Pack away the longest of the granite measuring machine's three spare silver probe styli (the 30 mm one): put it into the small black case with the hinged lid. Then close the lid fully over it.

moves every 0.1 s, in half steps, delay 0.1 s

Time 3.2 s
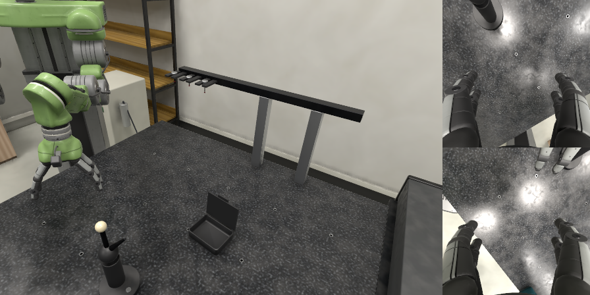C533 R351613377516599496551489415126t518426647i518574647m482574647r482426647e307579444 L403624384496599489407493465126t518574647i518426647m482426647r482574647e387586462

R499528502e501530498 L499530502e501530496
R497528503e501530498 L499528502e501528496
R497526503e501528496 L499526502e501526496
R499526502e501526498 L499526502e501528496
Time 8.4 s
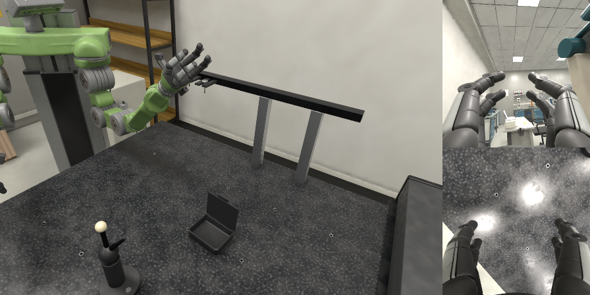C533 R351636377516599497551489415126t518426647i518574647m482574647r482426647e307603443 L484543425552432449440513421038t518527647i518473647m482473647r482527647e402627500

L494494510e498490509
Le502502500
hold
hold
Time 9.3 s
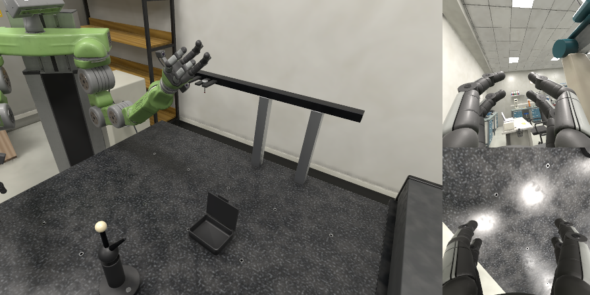C533 R351636377516599496551489415126t518426647i518574647m482574647r482426647e307603443 L484543426550432447439515423038t518527647i518473647m482473647r482527647e402625502

hold
hold
hold
L502486508505498495500
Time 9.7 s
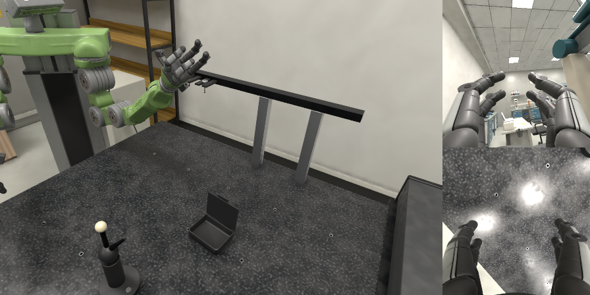C533 R351636377516599496551489415126t518426647i518574647m482574647r482426647e307603443 L483542426550432447439515423038t518527647i518473647m482473647r482527647e401625502

L504472516507496488500
L505458521510494481500
L508452525515492476500
L507452521523494476500
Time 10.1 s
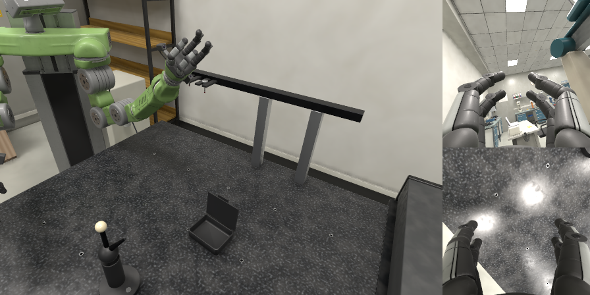C533 R351636377516599496551489415126t518426647i518574647m482574647r482426647e307603443 L485534430543430443445530422038t518527647i518473647m482473647r482527647e406621503

L508462516528496481500
L509474512532496486500
L513488509533496494500
L517500510535496501500
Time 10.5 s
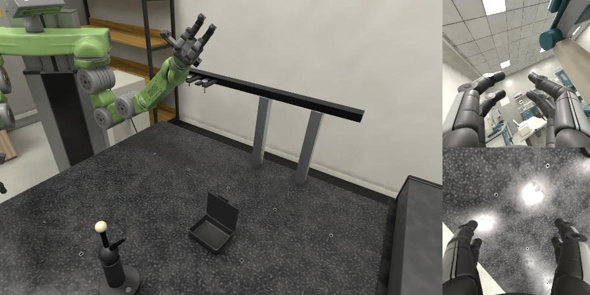C533 R351636377516599496551489415126t518426647i518574647m482574647r482426647e307603443 L488529431538441429452553430038t518527647i518473647m482473647r482527647e411614505

L521510511535494508500
L524518515533492515500
L526524520528490520500
L525528527524488523500
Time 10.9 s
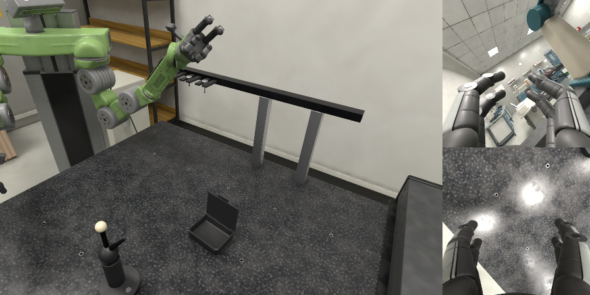C533 R351636377516599496551489415126t518426647i518574647m482574647r482426647e307603443 L494534434547463420450564441038t518527647i518473647m482473647r482527647e414610508

L524530531522486523500
L523530535519482526500
L522530538515480527500
L519530543511480528500
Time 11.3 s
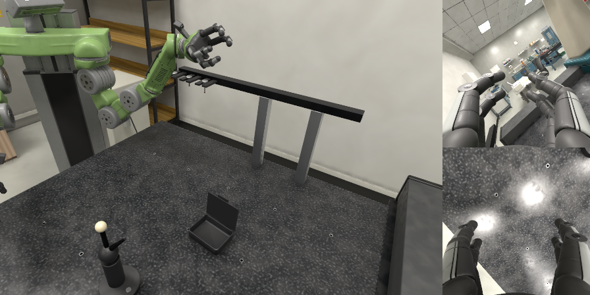C533 R351636377516599496551489415126t518426647i518574647m482574647r482426647e307603443 L501542441562485423445562444038t518527647i518473647m482473647r482527647e415609510

L516530548509478529500
L513530550507476527500
L508528549502476526500
L505528552500476527500
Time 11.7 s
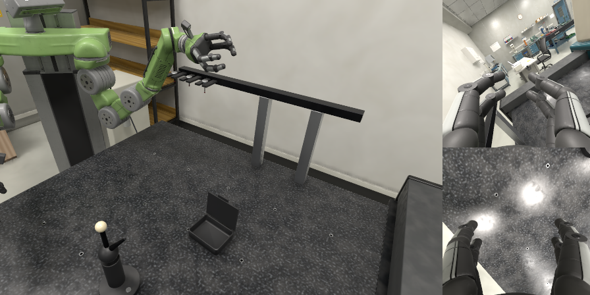C533 R351636377516599496551489415126t518426647i518574647m482574647r482426647e307603443 L504550452576503435443553437038t518527647i518473647m482473647r482527647e415610511

L499528554500474525500
L495526555498474523500
L493526555496474524500
L488524559493472522500
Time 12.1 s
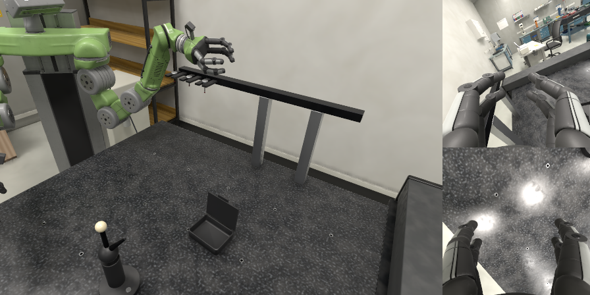C533 R351636377516599496551489415126t518426647i518574647m482574647r482426647e307603443 L505557465585517450448541425038t518527647i518473647m482473647r482527647e414612511

L484524560491470521500
L480524559490470519500
L475526558490470519500
L471524559488470517500
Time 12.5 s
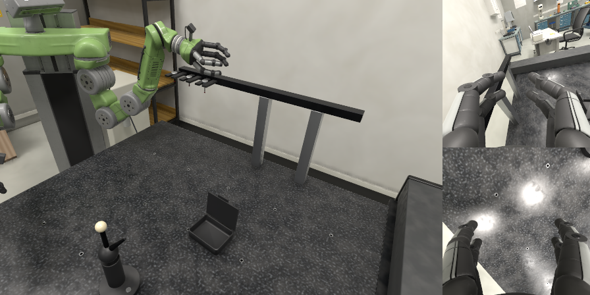C533 R351636377516599496551489415126t518426647i518574647m482574647r482426647e307603443 L501563479591527468461528412038t518527647i518473647m482473647r482527647e413615511

L467524558487470516500
L463524559487470514500
L459524558487470514500
L455524559484470512500
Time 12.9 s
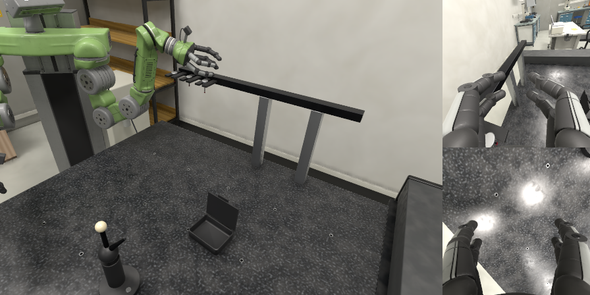C533 R351636377516599496551489415126t518426647i518574647m482574647r482426647e307603443 L493569492593534486480515403038t518527647i518473647m482473647r482527647e411620511

L451524560484470510500
L450524556486470510500
L453522551487474507500
L462516538489480505500
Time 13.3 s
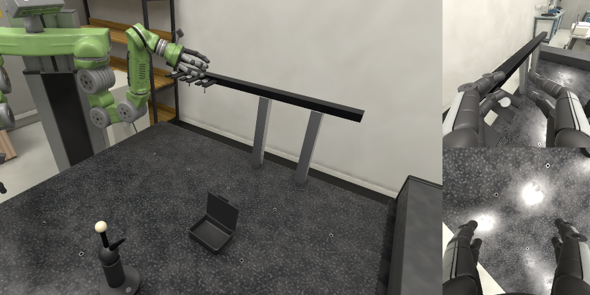C533 R351636377516599496551489415126t518426647i518574647m482574647r482426647e307603443 L483575505592539502501503400038t518527647i518473647m482473647r482527647e408625511

L474510527493486504500
L485504514497492503500
hold
Le532508480
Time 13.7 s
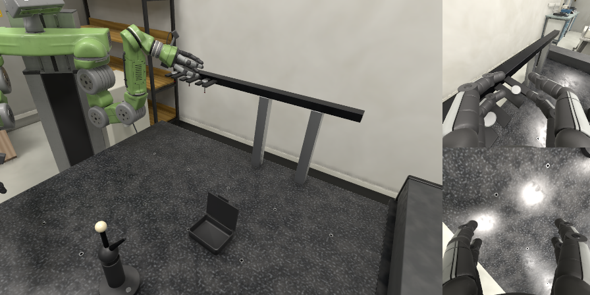C533 R351636377516599496551489415126t518426647i518574647m482574647r482426647e307603443 L480576508591540507508500400038t518527647i518473647m482473647r482527647e407626511

hold
hold
hold
L509506502e520510491
L521514503
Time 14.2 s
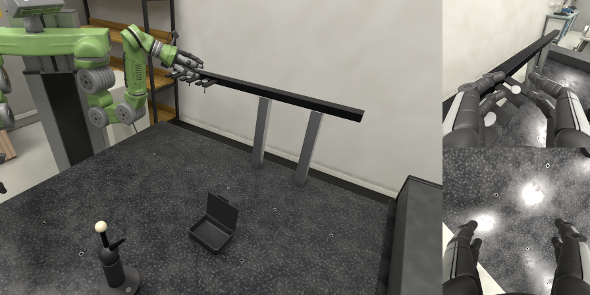C533 R351636378516599496551489415126t518426647i518574647m482574647r482426647e307603443 L480577508591541507508500400038t518527647i518473647m482473647r482527647e409626511

L528516503
L526514504500498500500
L517516504
L509514502
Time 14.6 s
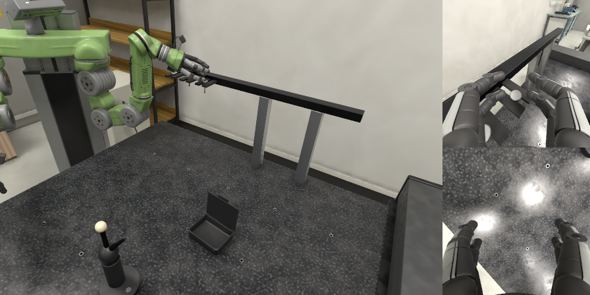C533 R351636378516599496551489415126t518426647i518574647m482574647r482426647e307603443 L486581509591541508509500400038t518527647i518473647m482473647r482527647e411629511

L503512503
L500510502
L499510502
L498510500
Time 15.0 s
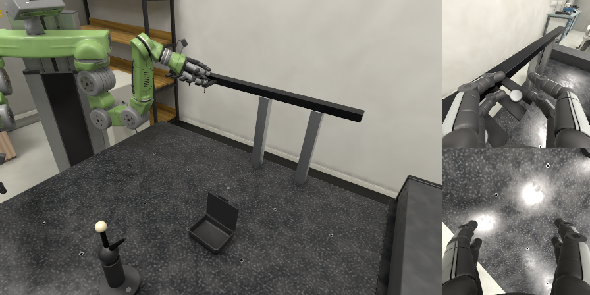C533 R351636377516599496551489415126t518426647i518574647m482574647r482426647e307603443 L487583509591540508509500400038t518527647i518473647m482473647r482527647e411632512

Le509514494
hold
hold
L498508500500500502500m500499500
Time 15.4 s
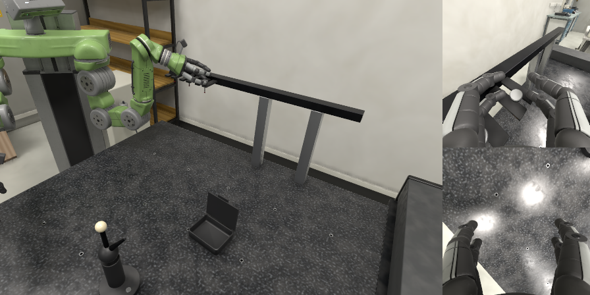C533 R351636378516599496551489415126t518426647i518574647m482574647r482426647e307603443 L487583509591540508509500400038t518527647i518473647m482473647r482527647e412633512

hold
hold
L500502500
L500498500
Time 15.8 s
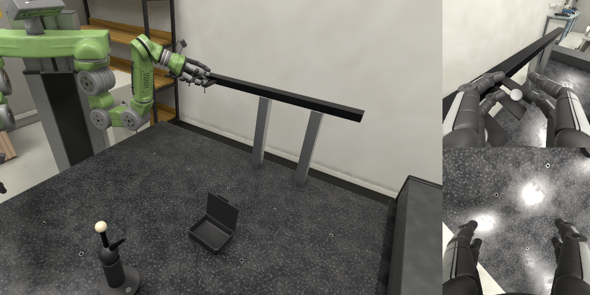C533 R351636378516599496551489415126t518426647i518574647m482574647r482426647e307603443 L487583509591540508509500400038t518527647i518473647m482473646r482527647e412633511

hold
hold
Lr500501500
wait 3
Lr500501500
L499500502
hold
Lr500501500
hold
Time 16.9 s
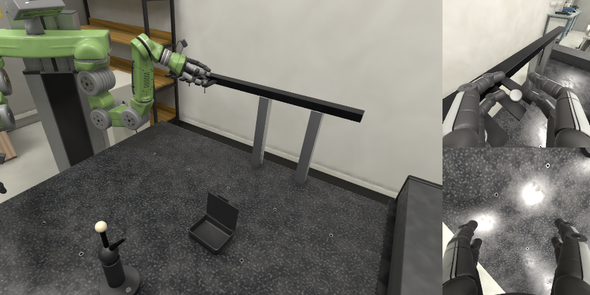C533 R351636377516599496551489415126t518426647i518574647m482574647r482426647e307603443 L487583509591540508509500400038t518527647i518473647m482473646r482527646e412632512

hold
Lt500495500i500505500m500505500r500496500
hold
Lt500495500i500505500
Lt500495500i500505500m500505500r500495500
Lt500495500i500505500m500505500
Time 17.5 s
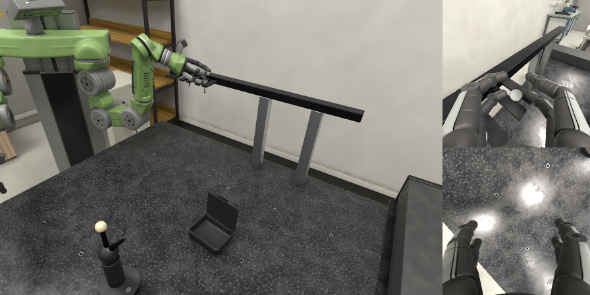C533 R351636378516599496551489415126t518426647i518574647m482574647r482426647e307603443 L487583509591540508509500400027t518521647i518479647m482476647r482524646e412632511

Lt500495500i500505500m500505500r500495500
Lt500495500i500505500m500506500r500495500
Lt500495500i500505500m500506500r500495500
Lt500495500i500505500m500506499r500495500
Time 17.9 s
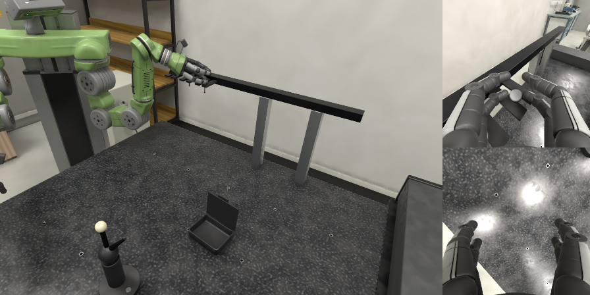C533 R351636378516599496551489415126t518426647i518574647m482574647r482426647e307603443 L487583509591540508509500400015t518515647i518484647m482479647r482519647e412632511

Lt500495500i500506500m500504499r500498500
Lt500495500i500506500m500502499r500501500
Lt500495500i500506500r500501500
Lt500495500i500506500
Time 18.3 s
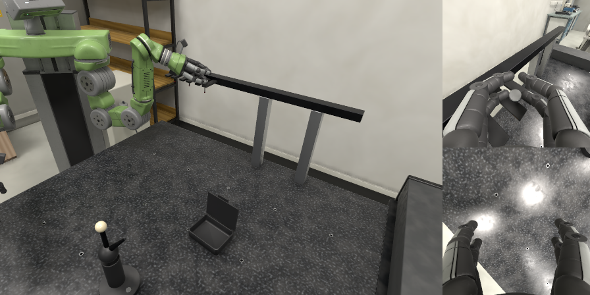C533 R351636378516599496551489415126t518426647i518574647m482574647r482426647e307603443 L487583509591540508509500400003t518509647i518491647m482479647r482518647e412632511

Lt500497500i500503500r500499500
Lt500497498i500506497m500509497r500492498
Lt500492495i500514492m500518494r500484494
Lt500486492i500522487m500526489r500476489
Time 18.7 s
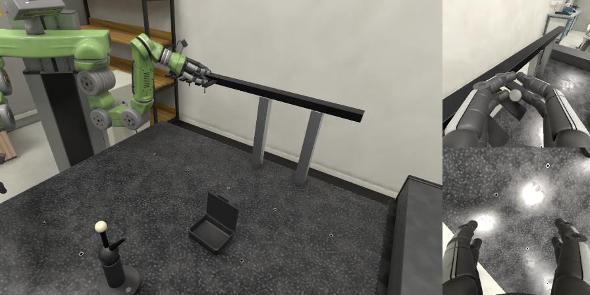C533 R351636377516599496551489415126t518426647i518574647m482574647r482426647e307603443 L487583509591540508509500400000t518506646i518494646m482481647r482517647e412632511

Lt500492496i500513493m500516494r500484494
Lt500500499i500501499m500505498r500495498
Lt500501500
Li500501499
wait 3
Lt500493496i500510495m500514495r500486495
Lt500487493i500519490m500523490r500477490
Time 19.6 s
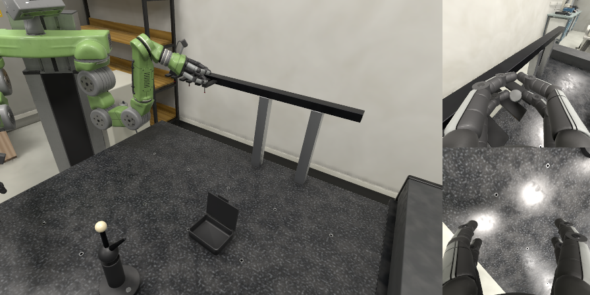C533 R351636377516599496551489415126t518426647i518574647m482574647r482426647e307603443 L487583509591540508509500400000t518507645i518494645m482481646r482518646e412632512

Lt500488494i500517491m500522491r500478491
Lt500496498i500506497m500511496r500488496
Lt500501500i500499500m500504499r500495499
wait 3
Lt500493497i500509496m500514495r500486495
Lt500487494i500518491m500523491r500477490
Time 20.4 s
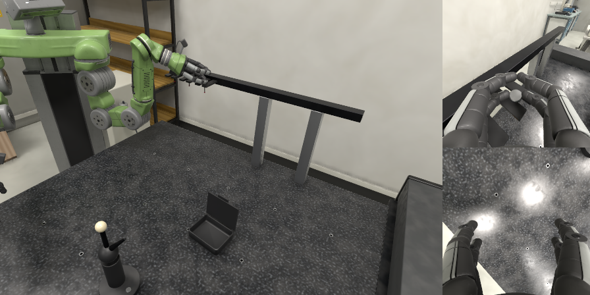C533 R351636378516599496551489415126t518426647i518574647m482574647r482426647e307603443 L487583509591540508509500400000t518508645i518494645m482481646r482518647e412632512

Lt500486493i500520489m500525489r500474488
Lt500493497i500511495m500516494r500483494
Lt500501500i500500501m500505499r500494498
Lt500502500i500499500m500504499r500495498
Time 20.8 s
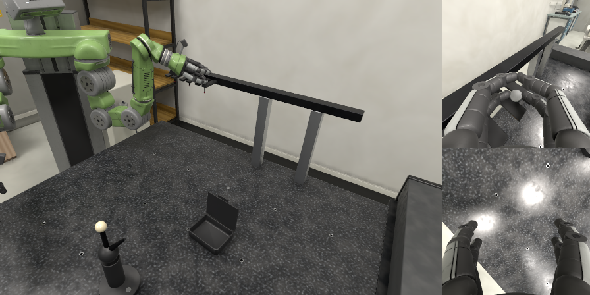C533 R351636377516599496551489415126t518426647i518574647m482574647r482426647e307603443 L487583509591540508509500400000t518507645i518495645m482482646r482518646e412632512

Li500499500
hold
Lt500494497i500508496m500514495r500486495
Lt500488494i500517490m500523490r500477490
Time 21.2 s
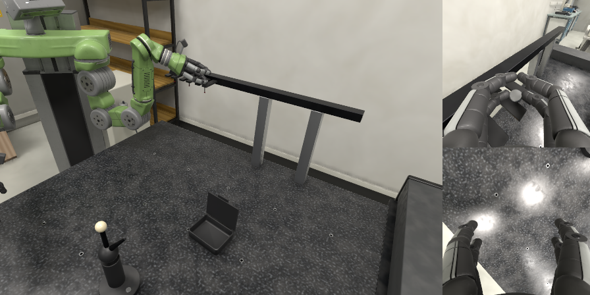C533 R351636377516599496551489415126t518426647i518574647m482574647r482426647e307603443 L487583509591540508509500400000t518508645i518494645m482481647r482518646e412632512

Lt500486493i500519489m500525489r500474489
Lt500493497i500510495m500516494r500483494
Lt500501501i500499501m500505499r500494499
Lt500502501i500498501m500504499r500495499
Li500498501
hold
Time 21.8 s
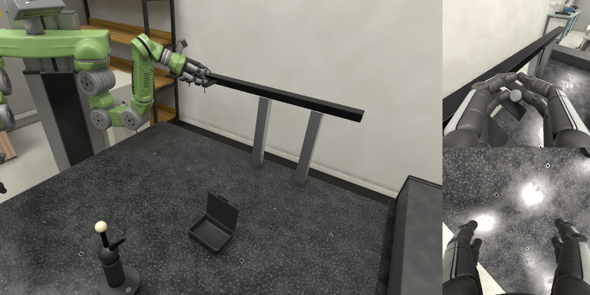C533 R351636378516599496551489415126t518426647i518574647m482574647r482426647e307603443 L487583509591540508509500400000t518509645i518493645m482481647r482518647e412632512

Lt500494497i500509496m500514495r500486495
Lt500487494i500518491m500523490r500477490
Lt500486493i500520489m500526488r500475488
Lt500493497i500510495m500516494r500483494
Lt500501500i500499500m500505498r500494498
Lt500502501i500498501m500504499r500495499
hold
L499498502
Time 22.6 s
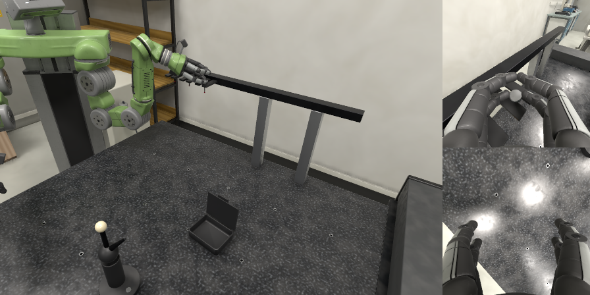C533 R351636378516599496551489415126t518426647i518574647m482574647r482426647e307603443 L487583509591540508509500400000t518508645i518494645m482481646r482518646e412632512

L499490502t500494497i500508496m500513495r500487495
L498480500500500498500t500488494i500517491m500522491r500478491e511488493
L496476501t500486493i500520489m500526489r500475488e513484493
L496476501t500493497i500511495m500517494r500483494e513488493
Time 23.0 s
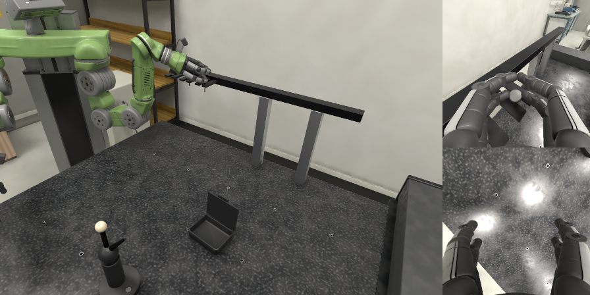C533 R351636377516599496551489415126t518426647i518574647m482574647r482426647e307603443 L487581509591540508509500400000t518506644i518495644m482482646r482517646e413630511

L497484503t500501500i500501500m500507498r500493498e507492496
Lt500502501i500498501m500505499r500495499e501500498
Lm500505499
hold
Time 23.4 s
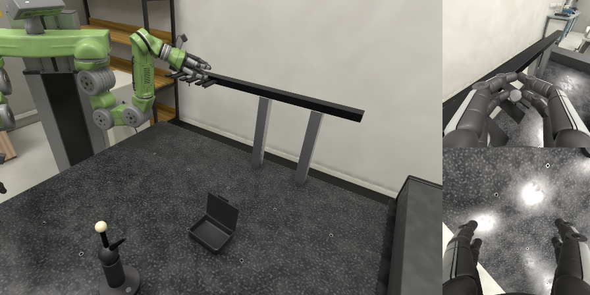C533 R351636377516599496551489415126t518426647i518574647m482574647r482426647e307603443 L487579509591540508509500400000t518509645i518494645m482481647r482518647e414628510

Lt500495497i500507496m500513495r500487495
Lt500488494i500516491m500522491r500478490
Lt500486493i500519489m500526489r500475488
Lt500493497i500510495m500517493r500483493
Lt500501500i500500501m500507498r500493498
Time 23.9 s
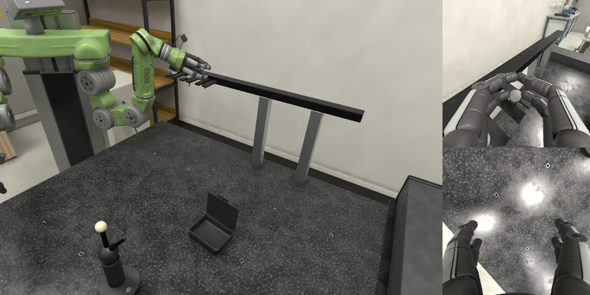C533 R351636377516599496551489415126t518426647i518574647m482574647r482426647e307603443 L487579509591540508509500400000t518508644i518495644m482481646r482517646e414628510

Lt500502501i500498502m500505499r500495499
Lt500502501i500498501
hold
Lt500494497i500507496m500513495r500487495
Lt500488494i500517491m500522490r500478490
Lt500486492i500520489m500526488r500475488
Lt500493497i500511495m500517494r500483493
Lt500500501i500500501m500507498r500493498
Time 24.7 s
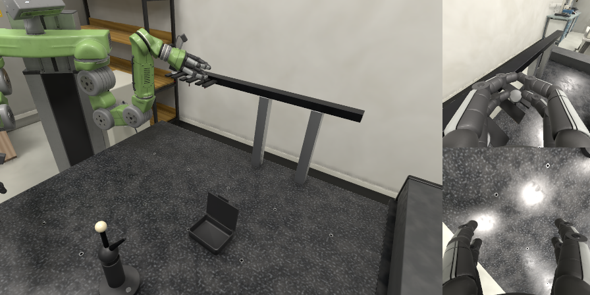C533 R351636377516599496551489415126t518426647i518574647m482574647r482426647e307603443 L487579509591540508509500400000t518506644i518496644m482482646r482517646e414628510

Lt500502501i500498501m500505499r500495499
Li500498501
hold
Lt500495497i500507496m500513495r500487495
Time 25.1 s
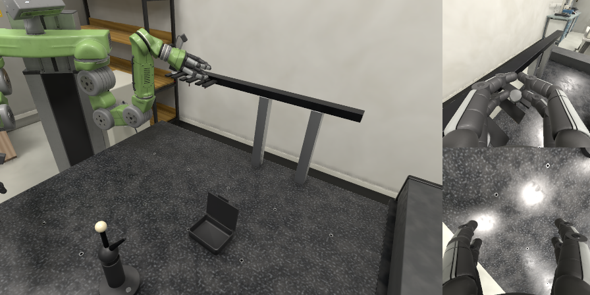C533 R351636377516599496551489415126t518426647i518574647m482574647r482426647e307603443 L487579509591540508509500400000t518507644i518495644m482482646r482517646e414628510

Lt500488494i500516491m500522491r500478490
Lt500486493i500519489m500525489r500474488
Lt500493497i500510495m500517494r500483493
Lt500501500i500500501m500507498r500493498
Lt500502501i500498502m500505499r500495499
Lt500502501i500498501
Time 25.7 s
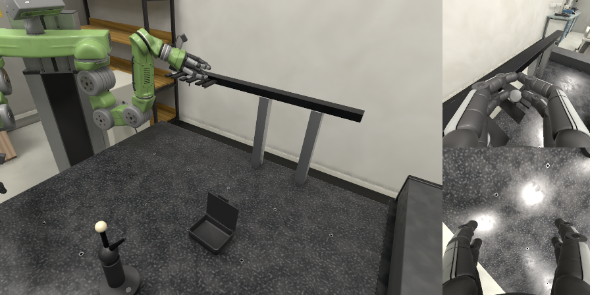C533 R351636377516599496551489415126t518426647i518574647m482574647r482426647e307603443 L487579509591540508509500400000t518508644i518494645m482482647r482518647e414628510

Lt500499500i500500499m500506498r500493498
Lt500492497i500510495m500516494r500484494
Lt500486493i500519490m500524489r500475489
Lm500524489
Lt500495498i500508497m500514495r500486495
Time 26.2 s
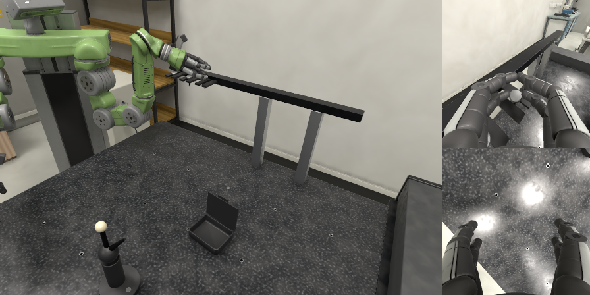C533 R351636377516599496551489415126t518426647i518574647m482574647r482426647e307603443 L487579509591540508509500400000t518506644i518496644m482482646r482517646e414628510

Lt500502500i500498501m500504499r500495498
Lt500502501i500498501r500507503
Lt500507502i500492503m500492504r500508504
Lt500502502i500498503m500499503r500501503
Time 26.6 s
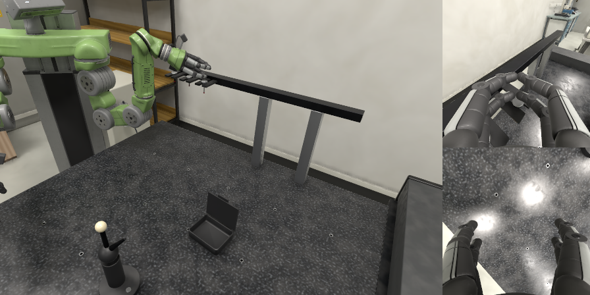C533 R351636377516599496551489415126t518426647i518574647m482574647r482426647e307603443 L487579509591540508509500400000t518509645i518494645m482488644r482511644e414628510

Lt500500501i500499502
Li500503500m500504500r500496500
Lt500497500i500504500m500505500r500495500
L495496497t500497500m500506500r500495500
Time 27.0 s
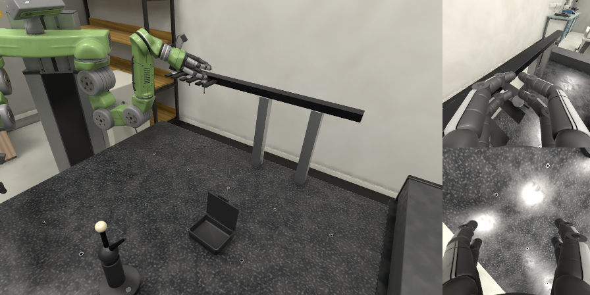C533 R351636377516599496551489415126t518426647i518574647m482574647r482426647e307603443 L487579509591540508509500400002t518510646i518492647m482489647r482510647e414628510

L485496483t500496500i500502500r500495500
L475494467502502500500t500498500r500498500
L471494458502504501500t500494497i500511495m500509496r500491496
L473496459503508503500t500489495i500518491m500516492r500484492
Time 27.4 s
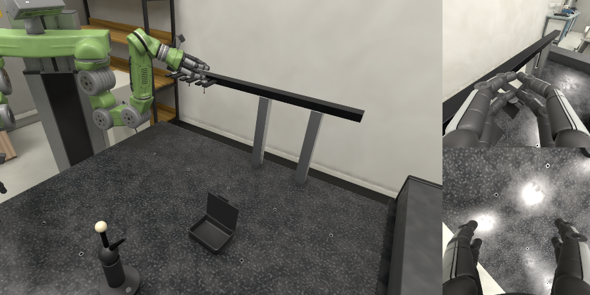C533 R351636377516599496551489415126t518426647i518574647m482574647r482426647e307603443 L484578504591540507508501400000t518507647i518493648m482493647r482507647e412628506

L482500469503516505500
L492502477504522509500t500497499i500505498m500504498r500495498e507490504
L499504478507528511500t500498499r500496498e515488511
L502506475509532512500
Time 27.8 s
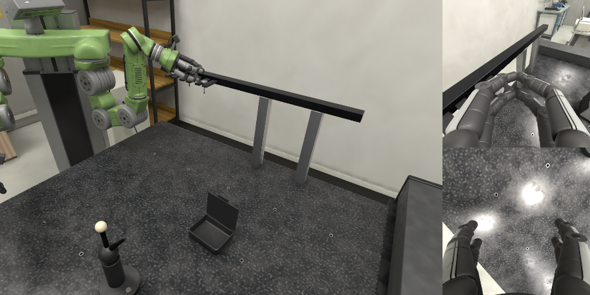C533 R351636378516599496551489415126t518426647i518574647m482574647r482426647e307603443 L481579496590544497494504400000t518507647i518495647m482493646r482505646e412626506

L502510468509534512500t500498498m500504498r500496498
L505514462509534512500i500505497r500496498e509490512
L510518456511534510500
L513522451513534509500
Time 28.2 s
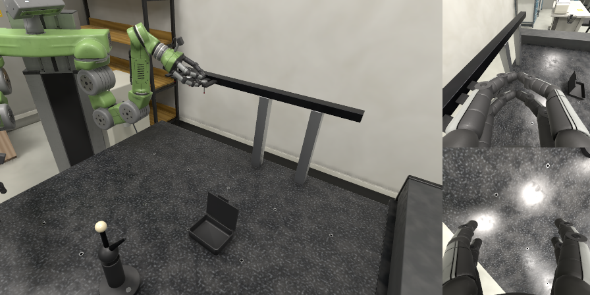C533 R351636377516599496551489415126t518426647i518574647m482574647r482426647e307603443 L482582487582553479469510406000t518508646i518495647m482493646r482506646e414622509

L513526445513534509500i500504498
L514526439512534507500
L516528434514534507500
L517532430516534506500t500498499
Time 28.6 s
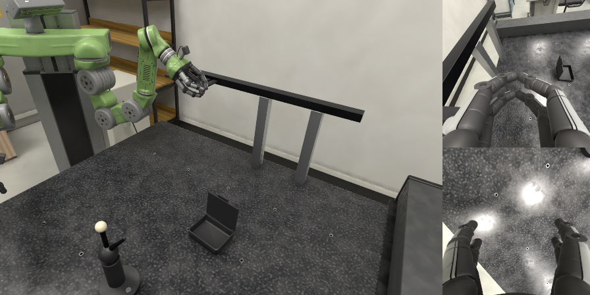C533 R351636377516599496551489415126t518426647i518574647m482574647r482426647e307603443 L486588474571561465445517418000t518508646i518495646m482493646r482506646e416621507

L518534425516534504500r500497498
L518536423515534502500
L517536419515532502500
L516538416515532502500i500504498m500503498
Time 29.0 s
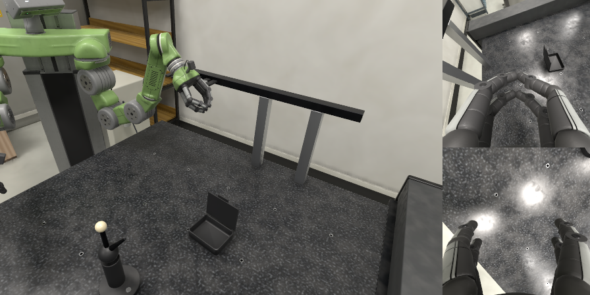C533 R351636377516599496551489415126t518426647i518574647m482574647r482426647e307603443 L490597457558569457426524437000t518508646i518495646m482493646r482506646e421620501

L517540413516534500500
L517542411516534498500e524502455
L515542410516532496500e521500451
L515542410516532496500e516496451
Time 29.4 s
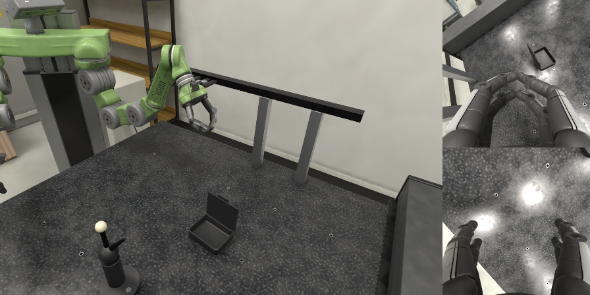C533 R351636377516599496551489415126t518426647i518574647m482574647r482426647e307603443 L494607437546576454412529462000t518508646i518495646m482493646r482506646e425619491

L512542408517532494500e515492451
L510544409516532492500e510490450
L506544410515532492500e507486453
L505544412514532490500e505482453
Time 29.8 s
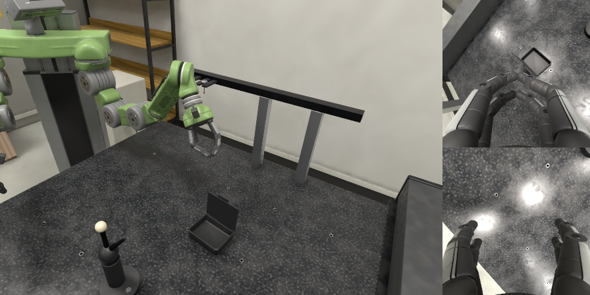C533 R351636377516599496551489415126t518426647i518574647m482574647r482426647e307603443 L497617416537581454407536489000t518508646i518495646m482493646r482506646e428615481

L503544415516532488500e501480454
L500544418515532486500e501478456
L498544424513532486500
L495544431511532485500
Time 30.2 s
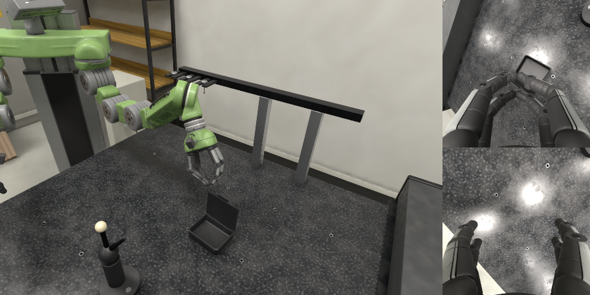C533 R351636377516599496551489415126t518426647i518574647m482574647r482426647e307603443 L498628397531584456411542517000t518508646i518495646m482493646r482506646e428609472

L493544440510530483500
L491546449510530483500t500498499
L493546465510530483500
L492542477508528484500
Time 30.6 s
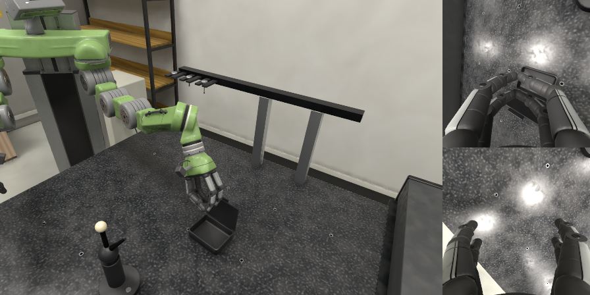C533 R351636377516599496551489415126t518426647i518574647m482574647r482426647e307603443 L496639384530585456423549541000t518508646i518495646m482493646r482506646e427605466

L493532487505520486500
L495522495502512491500i500503499
L496510499501506496500
L497500503500502498500
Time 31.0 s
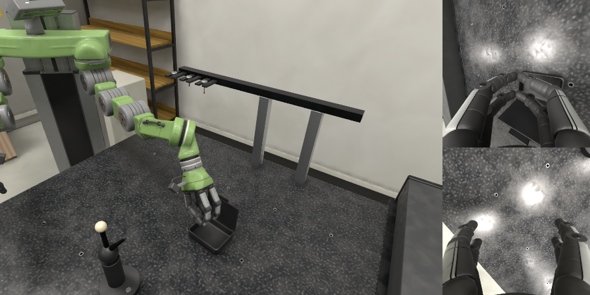C533 R351636377516599496551489415126t518426647i518574647m482574647r482426647e307603443 L496646381531584455433553552000t518508646i518495646m482493646r482506646e426608466

hold
hold
hold
Li500504498
L495498503
